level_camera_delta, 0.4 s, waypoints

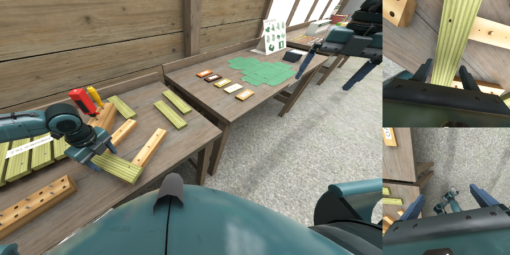R 392 183 364, -1 100 1, 84 1 -54, 110. L -317 427 233, 0 100 0, 37 0 93, 66. Base. Camera 499, 0 73 68, 100 0 0

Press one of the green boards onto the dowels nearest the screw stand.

R500500500 L500500500500500500464 B500500500
